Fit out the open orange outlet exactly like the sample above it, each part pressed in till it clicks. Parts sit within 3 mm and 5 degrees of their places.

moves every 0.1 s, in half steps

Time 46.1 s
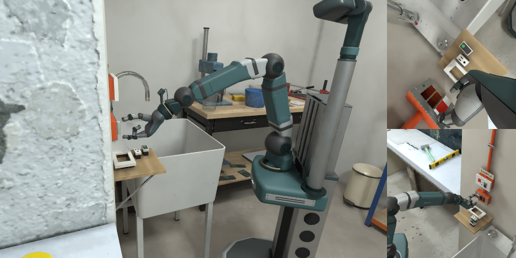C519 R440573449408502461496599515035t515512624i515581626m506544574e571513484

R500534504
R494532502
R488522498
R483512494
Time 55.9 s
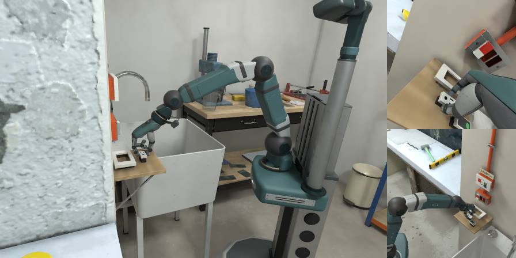C519 R453600458498600506404500472010t515530625i515566626m506543574e561517484

Rt500502499i500497499m500500499
R500500500502498499500m500500498
R499500498508490499500t500504499i500496499m500500497
R499502498514480499500i500496500
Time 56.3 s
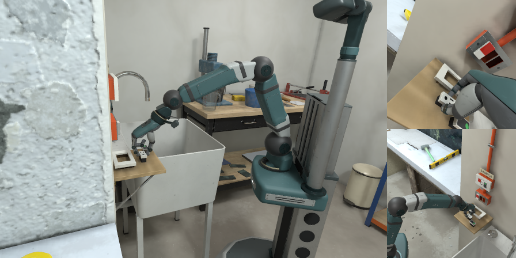C519 R453600458498600508405501469010t515530624i515565625m506544572e561517484

R499502498519474499500
R500502496520470501500
R502504495521468504500
R503502497520468507500
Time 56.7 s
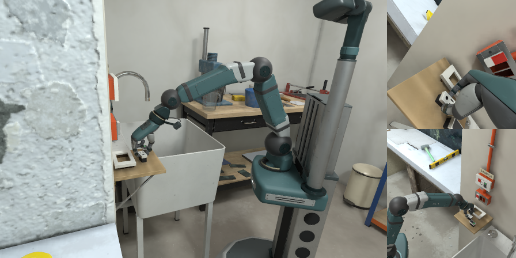C519 R453600458494597522414506449009t516530624i515565626m506543571e560517483

R503502497521468509500
R503504497519468510500
R506504498520470512500
R506504498519470514500
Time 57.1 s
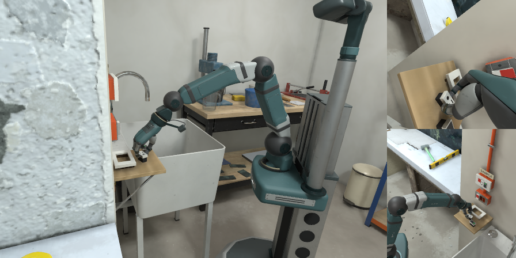C519 R453601458480592533428509432009t516530624i515565626m506543571e562517483

R506504498519470514500
R506504498519472516500
R504504499518472519500
R504504500517474521500
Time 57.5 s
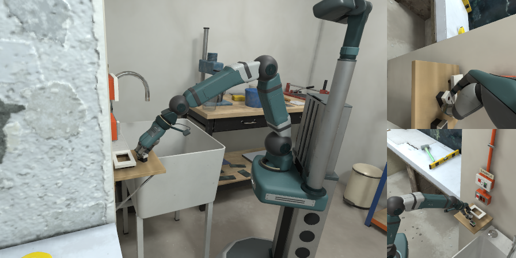C519 R453601458461583539443512419009t516530624i515565626m506543571e565515483

R504504500514478520500
R504504499514482518500
R502502499508488510500
R502500499503496503500
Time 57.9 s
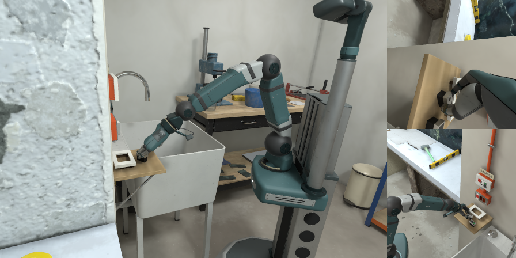C519 R453601458446574541453514413009t515530624i515565626m506543571e567514484

R500500500
hold
Rt499502500i500497499m500500499
Rt500501500i500499500m500500499
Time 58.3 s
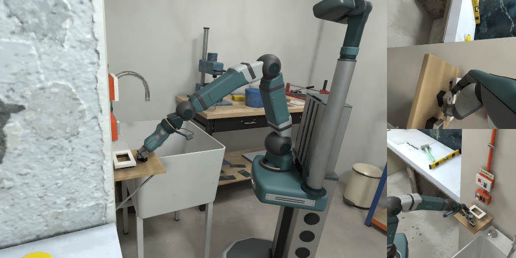C519 R453601458446574541453514413010t515530625i515565626m506543571e568514484

Rt500499500i500501500m500500501
Rt500497500i500504500m500500501
Rt500495500i500506500
Rt500484500i500516500m500500501
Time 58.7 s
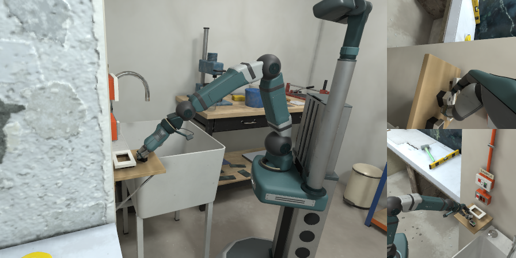C519 R453601458446574541453514413016t515526625i515570626m506543571e568514484

R500500500t500485500m500500502
Ri500509500
Ri500503499m500500502
hold
hold
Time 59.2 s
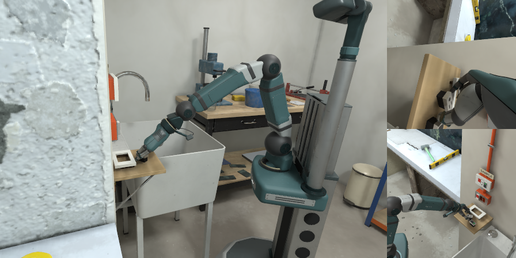C519 R453601458446574541453514413035t515512625i515582625m506543574e567514484

hold
R500498500
R500482500
R500466500497502499500
R501460502484516498500
